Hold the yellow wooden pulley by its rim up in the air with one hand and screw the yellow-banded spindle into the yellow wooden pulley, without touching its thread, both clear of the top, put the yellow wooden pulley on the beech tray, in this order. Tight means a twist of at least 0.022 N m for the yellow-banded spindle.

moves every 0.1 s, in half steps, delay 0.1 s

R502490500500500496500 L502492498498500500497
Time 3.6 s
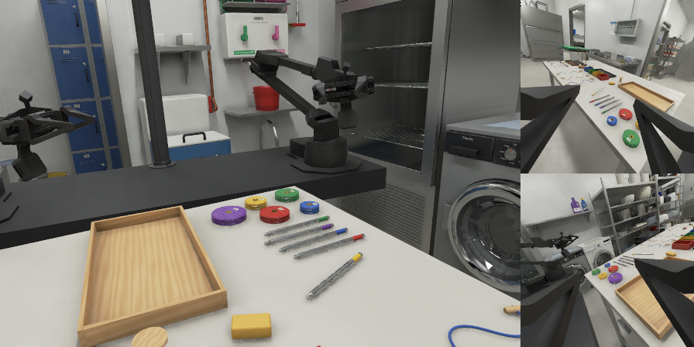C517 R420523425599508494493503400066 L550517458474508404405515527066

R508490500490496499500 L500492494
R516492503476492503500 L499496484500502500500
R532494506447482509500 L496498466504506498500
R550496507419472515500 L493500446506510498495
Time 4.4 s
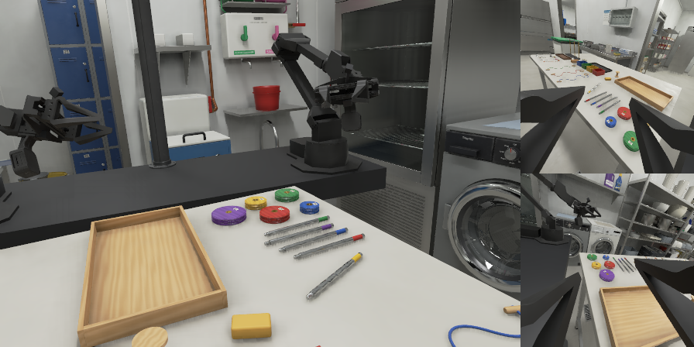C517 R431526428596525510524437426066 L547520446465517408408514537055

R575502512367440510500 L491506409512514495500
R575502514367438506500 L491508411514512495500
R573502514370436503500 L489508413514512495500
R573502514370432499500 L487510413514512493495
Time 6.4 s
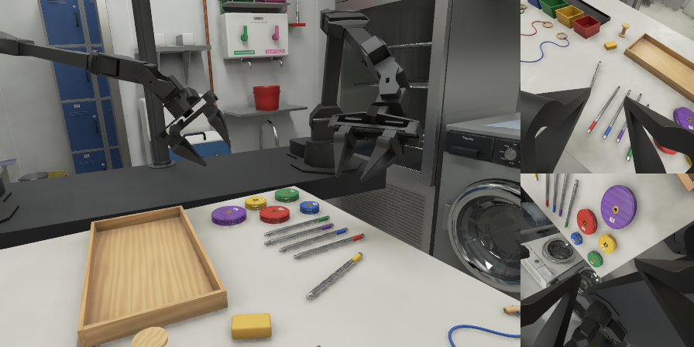C517 R484543437559581493419558490066 L538544383451565443425501566041

R564512500382430527500 L487536445511508489500
R562516502386438528500 L489530455507506490500
R554520499400450524500 L490522469
R542520498423464520500 L491514477
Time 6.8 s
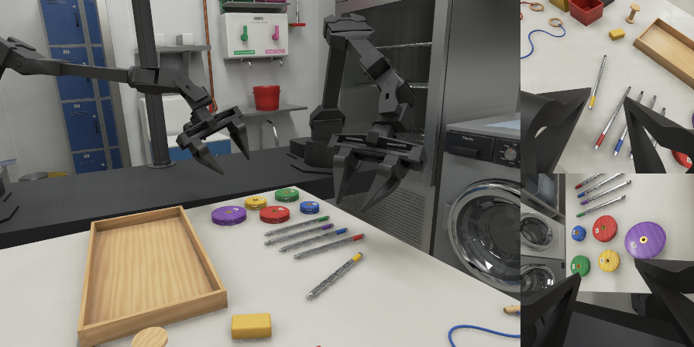C517 R493550437553577464428519434066 L536552376452572449427499568041

R530514494449478511500 L495506484
R521506491 L497498486
R515494491 L499490488496500500500
hold
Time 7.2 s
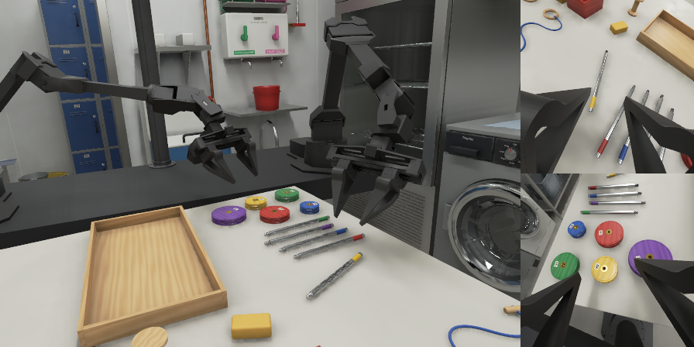C517 R495555437552572453434499425066 L536556375452572450427499569041

hold
hold
R510478499 L497484490496500500489
R514484497498500492500 L495490484494500500500
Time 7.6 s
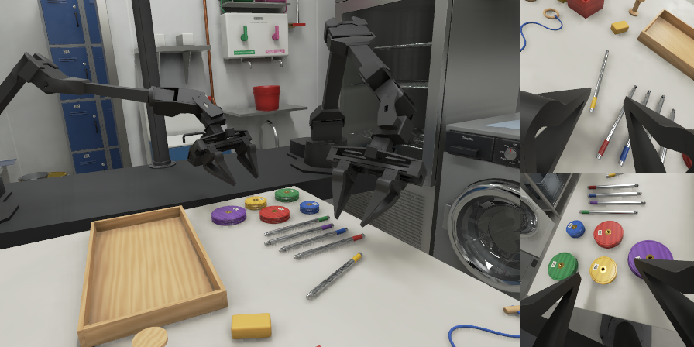C517 R496555436552571453434499425066 L536556375452572450427499568030

R520490493497500490497 L493498478494502502490
R529500492497500488500 L494510466492502502500
R537508488497500486500 L494516458490502501500
R539512486497500486500 L496520458
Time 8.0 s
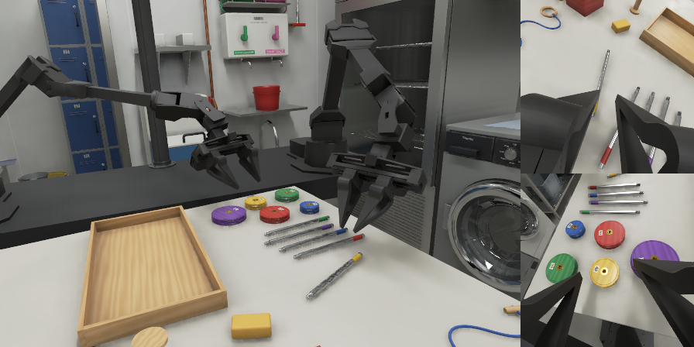C517 R498559436554569452434499425063 L535560372452572450428500569020

R537514486497500486500 L496520462492500502500
R529510490 L496518472
R520504493 L497516480
R514502495 L499512486
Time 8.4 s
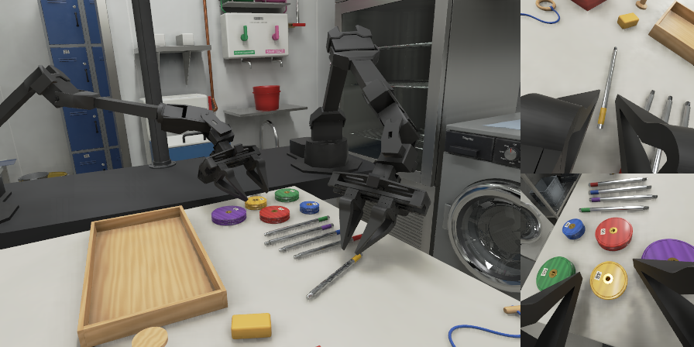C517 R501564434556567451433500425063 L535566369451571449428500569020

R512500497 L499510488
R510498497 L499508490
R508498496 L499504490
L498492492
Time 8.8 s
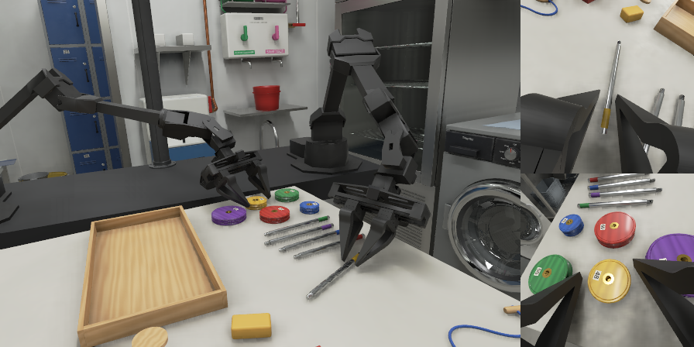C517 R502567434556566451434501425063 L535569368451571449428501570020

L498480494
L498476494
R504484496500500496460 L498476494496500500480
R504484496500500496460
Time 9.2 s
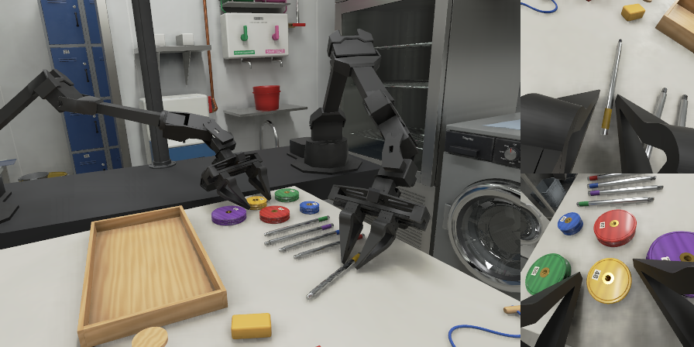C517 R502568434557566451434501425063 L535570368451571449428500569015

R504484496500500496460
R504484496500500496490
R504484496500500496490
R504484496500500496490
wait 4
R504476496 L498468494
R504466496 L498456494
R504448496 L498434496494502498500
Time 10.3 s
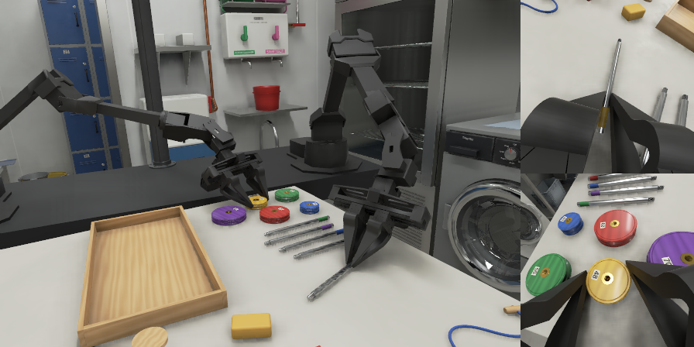C517 R502568434557566451434501425047 L535570368451571449428500569007

R504428496 L498410498488508493500
R504404496 L494378506477520481500
R504382496 L489352515466536466500
R508362496 L482342533457554449500
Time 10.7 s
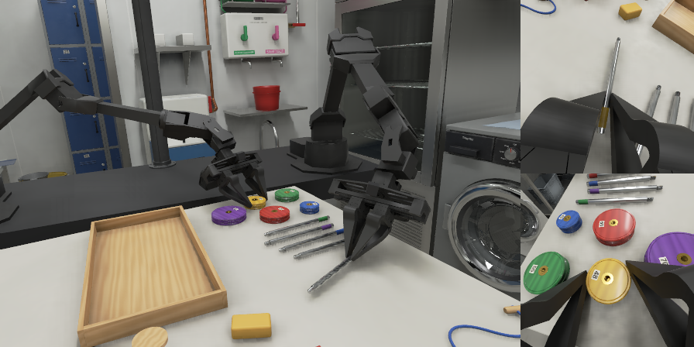C517 R501567434554568451434498425047 L535564369453573450432505573007

R508356498 L477348551452566435500
R506368498 L472358567448574427500
R504382498 L468364576446578423500
R504398498 L463370586448580423500
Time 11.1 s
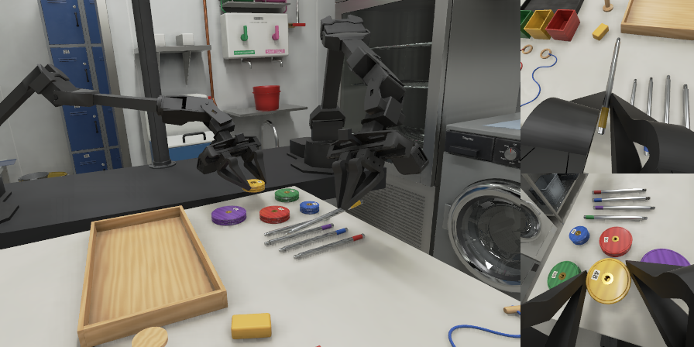C517 R501556434554568451434498425047 L532546377460577450471541586007

L461376590448578423500
L461382592450578423500
L459388594450578421500
L458394596452580421500
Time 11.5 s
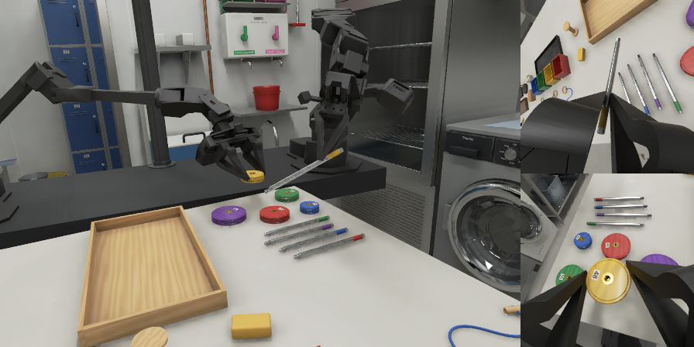C517 R501553434554568451434499425047 L525532391471579447532561573007

L456400598452580421500
L452408597455580419500
L448414597455578419500
L444422599457576419500
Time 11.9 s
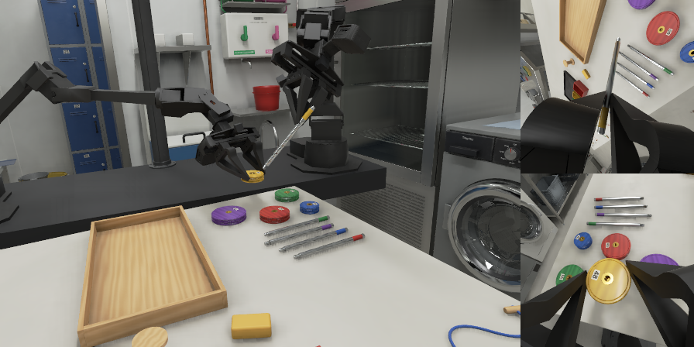C517 R501553434554568451434499425047 L519522405479578442578550539007

L442430601460572424500
L442444603468560436500
L442458603475544452500
L451474589482526471500
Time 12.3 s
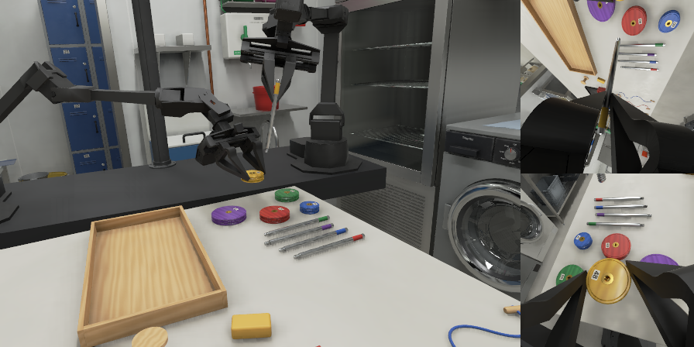C517 R501553434554568451434499425047 L507513422487573433599510491007

L460488570487514485500
L477494545
L488496527
hold
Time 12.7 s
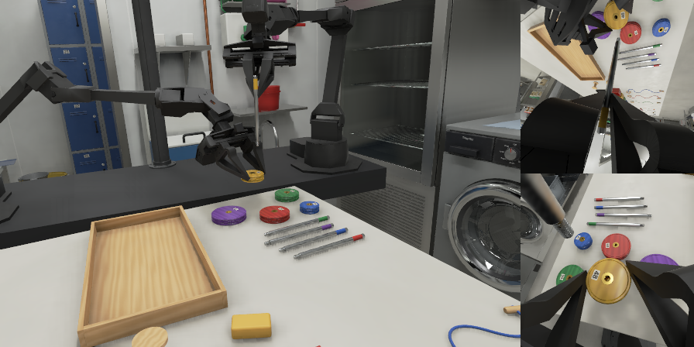C517 R501553434554568451434499425047 L500514433488572431598500482007

hold
hold
hold
L500488502496508504500
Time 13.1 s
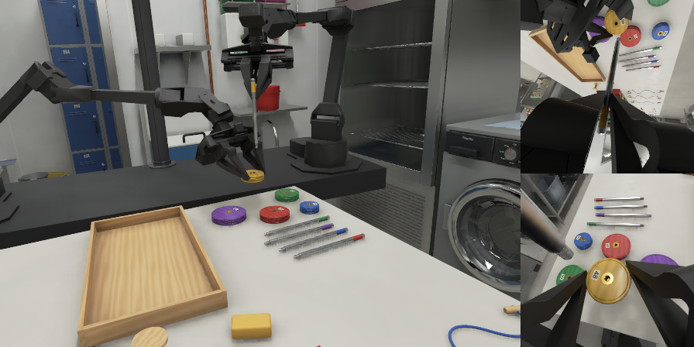C517 R501553434554568451434499425047 L500514434488572431598499482007

R506432498501500488500 L498494502496520506500
R506434498 L494504502494536506500
R506436498 L492512500494546508500
R506438498 L492516500493550510500
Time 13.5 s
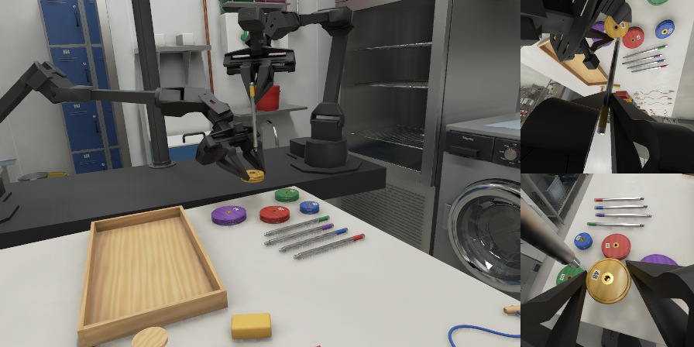C517 R501553434554568451434499425047 L499517434477571434594498465007

R506440500501500490500 L492518502493548512500
R506444500 L494514500495536514500
R506446500 L494510502495522514500
R504450500501498490500 L496504500
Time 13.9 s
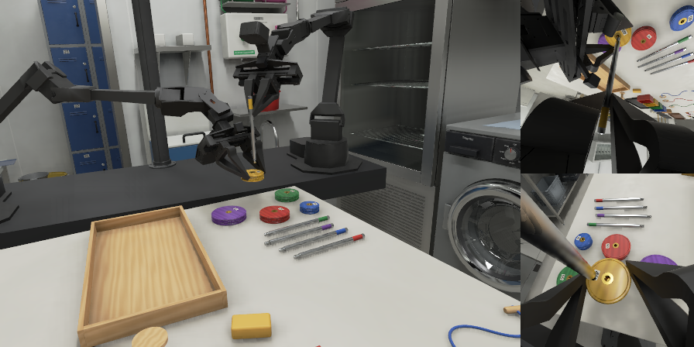C517 R501552434554568451434498425047 L498523434460570440582499443007

L498502502498502508500
L500498500
hold
hold
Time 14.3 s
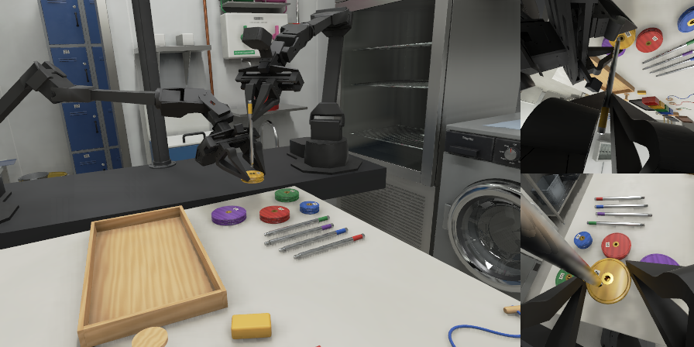C517 R501553434554568451434498425047 L498524434458569441582501442007

hold
L500494494494500502500
L503500490
L501504488494500502500
L501508490
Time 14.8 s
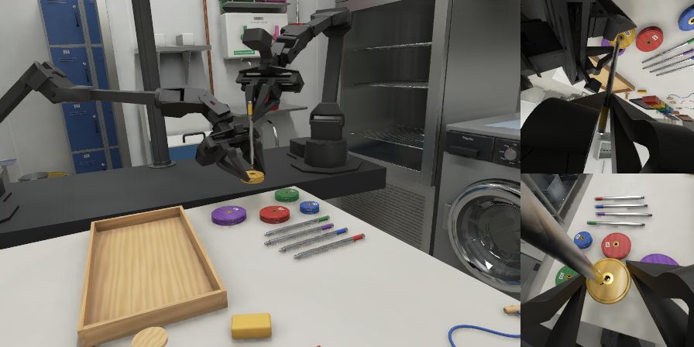C517 R501553434554568451434498425047 L498525434457568440582500442007

L500504492
hold
L500496496
hold
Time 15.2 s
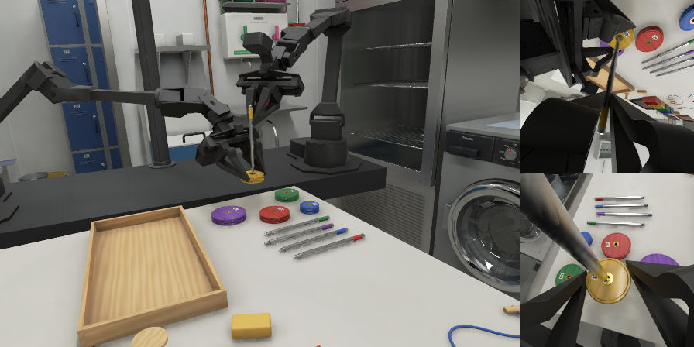C517 R501553434554568451434498425047 L498527433457568440582500442007

L500494496496500502500
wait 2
L498496496
L498500494
L496504494
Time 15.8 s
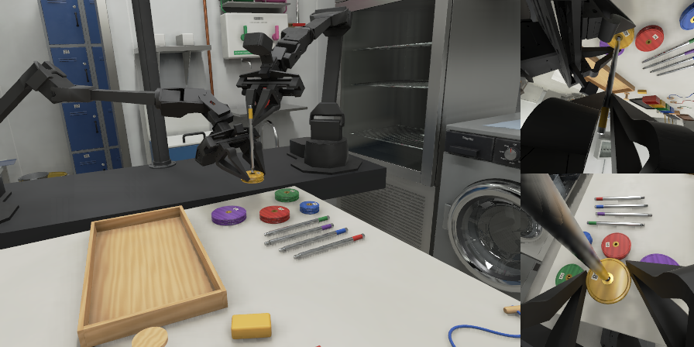C517 R501553434554568451434498425047 L498527433457567439581500442007

L498506494
L498502496
hold
hold
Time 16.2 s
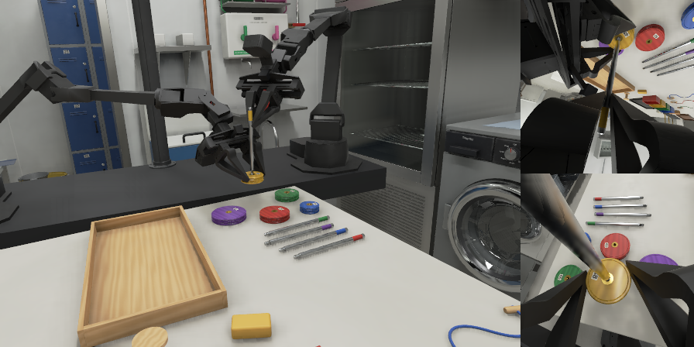C517 R501553434554568451434498425047 L498528432457567439582499442007

L498500500500510500500
L498502500500522500500
L500502500500542498500
L500500498502558500500
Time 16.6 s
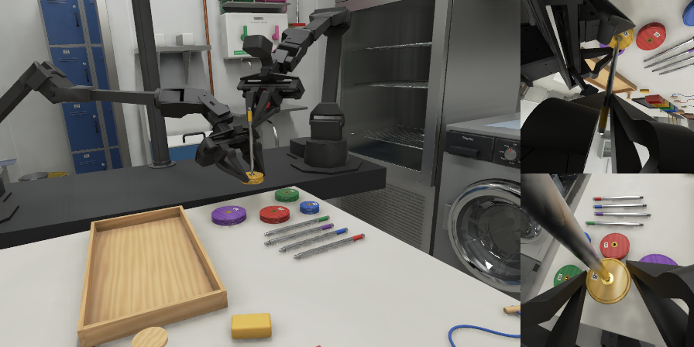C517 R501554434554569451434498425047 L498528432453566442576497436007

L500496498502570500500
L500496498502574502500
L500494498502576502500
L500494500502574502500
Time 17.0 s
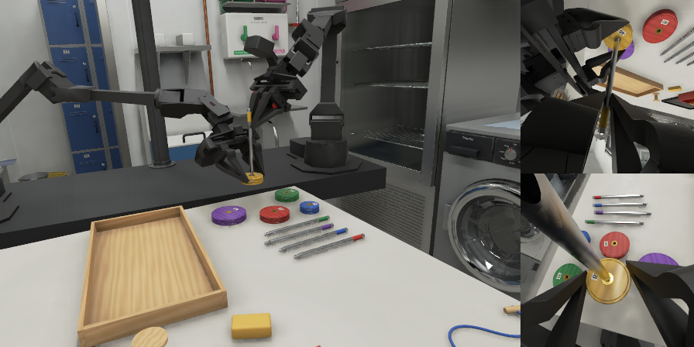C517 R501554434554569451434498425047 L497528433436567464545495411007

R508438502499500488500 L500494500502562500500
L502494500502548500500
L502494498502530500500
hold
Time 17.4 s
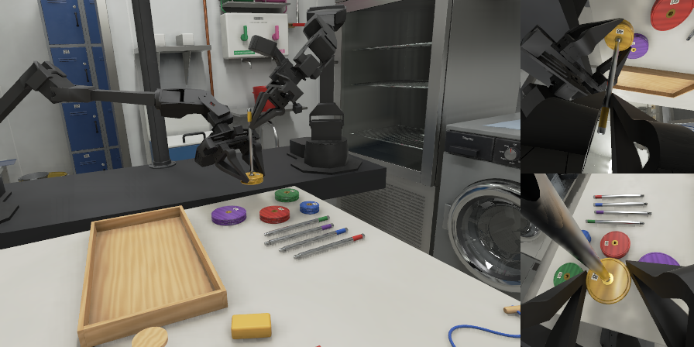C517 R501554434554569451434498425047 L497528433427567488513496401007

hold
hold
L498486498496498502500
hold
hold
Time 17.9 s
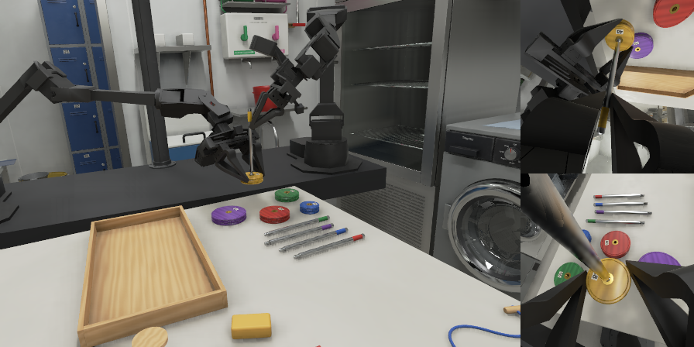C517 R501554435554569451434498425047 L497528433427567492508497400007

hold
hold
L498486500496500502523
hold
hold
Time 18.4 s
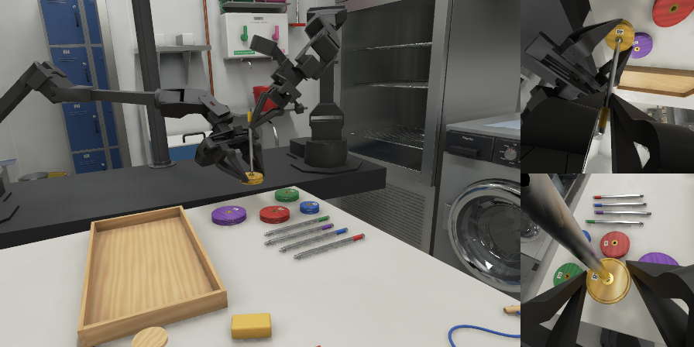C517 R501554434554569451434498425047 L497528433427567491509497400016

hold
L498488500500498500516
L500488498512490497500
L500488498528476494507
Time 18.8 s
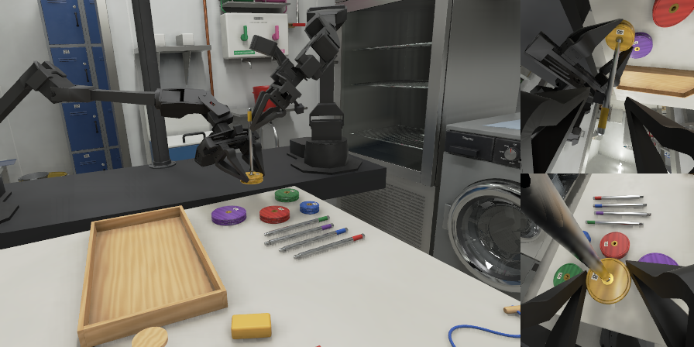C517 R501554434554568451434498425047 L497528433427568491510498400046

L498482496553454491500
L494478496571434486500
L492474498583416483500
L492474498587406479500
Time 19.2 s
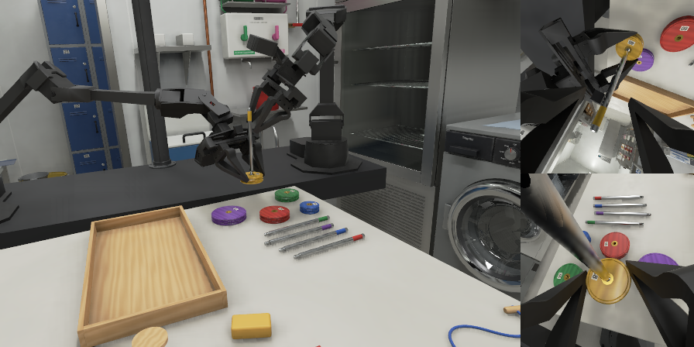C517 R501554434554568451434498425047 L498527433433574495539529412053

L494474498585400477500
L498476496582394475500
L500478496576390472500
L500480498572386472497
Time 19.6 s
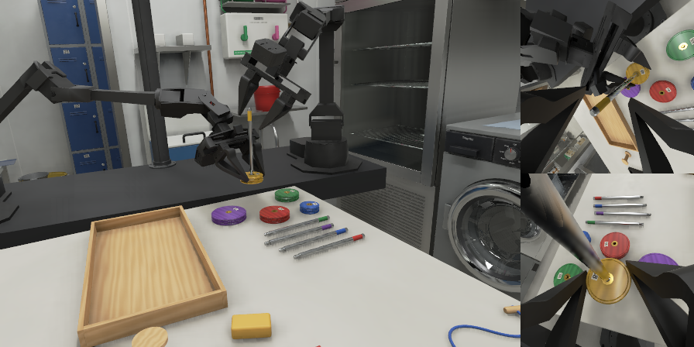C517 R501553434554568451434498425047 L497525433444583499577552464053

L500482498564384470500
L500484498558380469493
L500486496552376469500
L500486496546374469493
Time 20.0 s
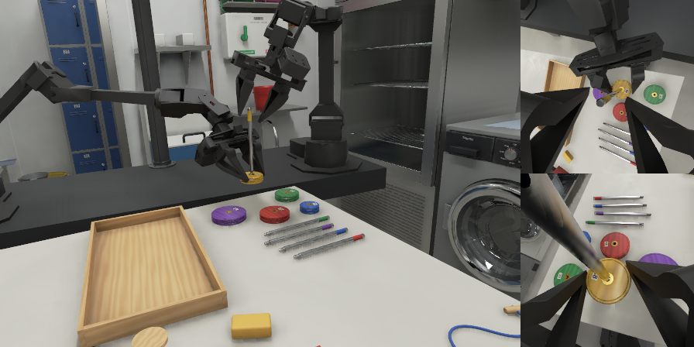C517 R501553434554568451434498425047 L497524434460592502579533552044

L500486496538372468500
L500488496532370468496
L500488496524366469500
L502488496518366469500
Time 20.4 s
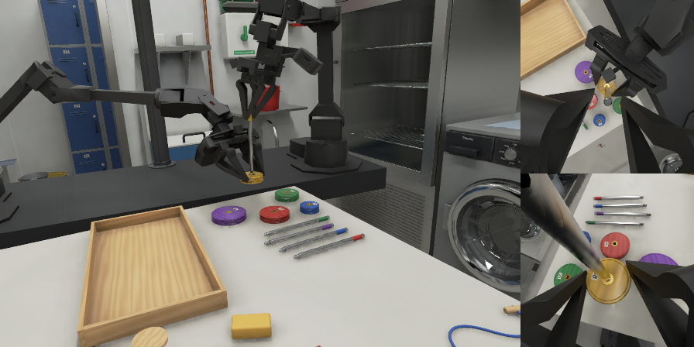C517 R501553434554568451434498425047 L498524433477597502521503598033

L502486494510370471500
L502486494505380474500
L502486494499404480500
R508442500 L502488496497430486500
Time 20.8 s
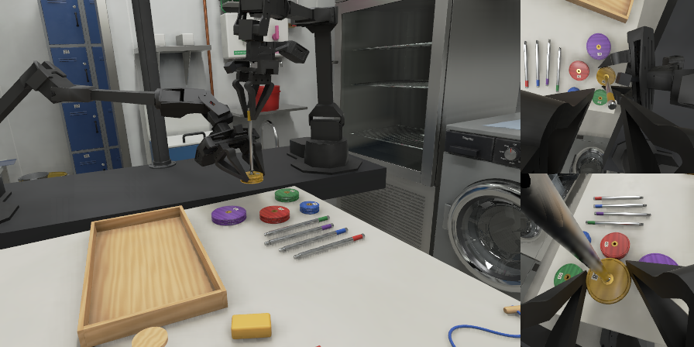C517 R501553434554568451434498425047 L498524433493600499448497585033

L500488496496460492500
hold
hold
L496486500496500502491
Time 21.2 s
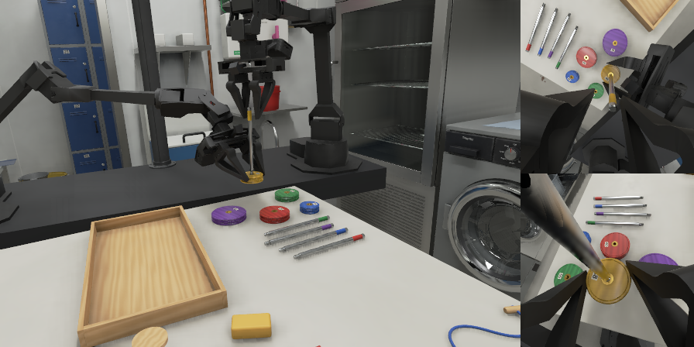C517 R501553434554568451434498425047 L499524433499600498429501571033

L494486502494500502487
L494484504494500504500
L494482506492500504487
L496482506
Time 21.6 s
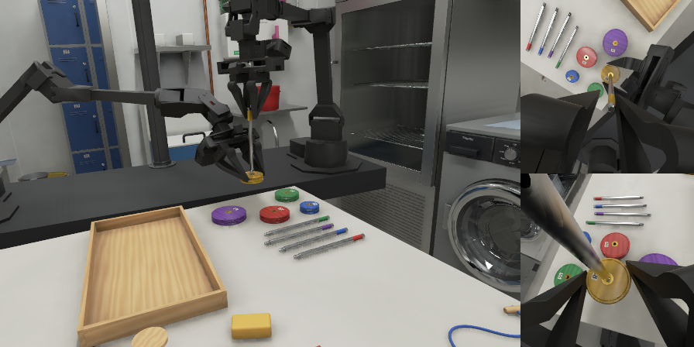C517 R501553434554568451434498425047 L498524433499600498429501571008

hold
hold
hold
hold
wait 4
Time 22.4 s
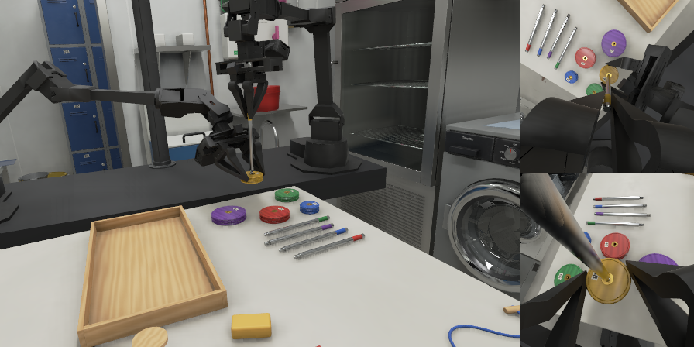C517 R501553434554568451434498425047 L497524434499600497429501571007

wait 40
L502484502496506502500
L502484502496546502500
L500484502494592500500
L500484502494626498500
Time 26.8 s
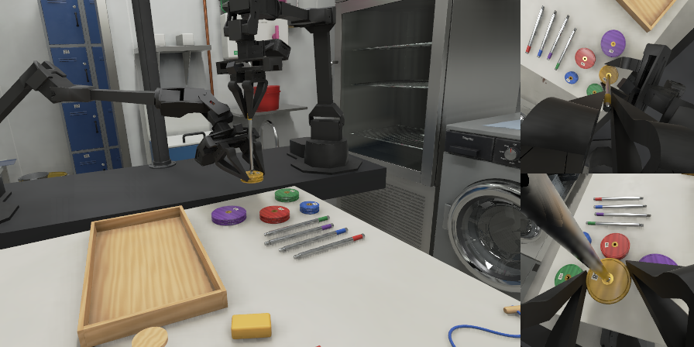C517 R501553434554568451434498425047 L497524434499600497439502579007

L502484500494636498500
L502484502494640498500
L502484502494640498500
L502484500494642498500
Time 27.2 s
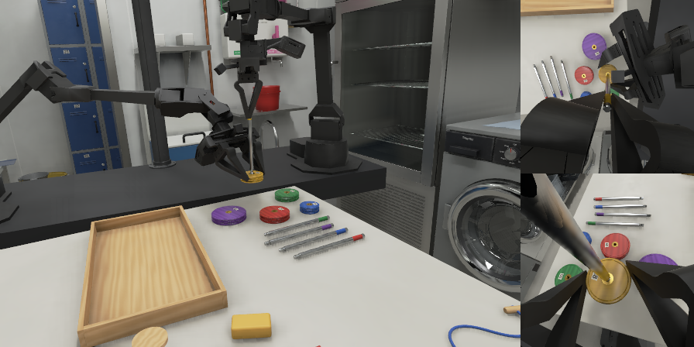C517 R501553434554568451434498425047 L497524434499600497515503599007

L502484500496640498500
L502486500496640498500
L502486500496640498500
L500486498494642498500
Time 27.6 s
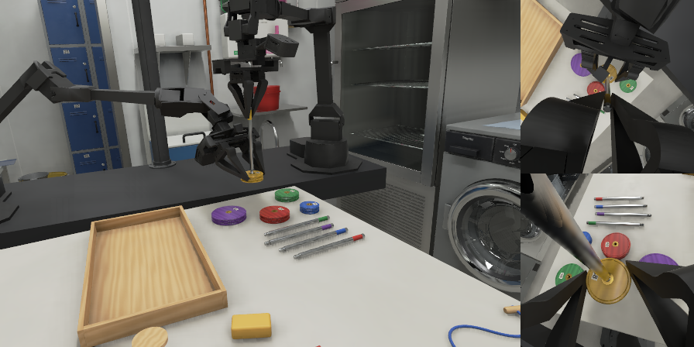C517 R501553435554568451434498425047 L497524434498600498583503555007

L502486498494640498500
L502486498494640496500
L502488496494640496500
L502488496494640496500
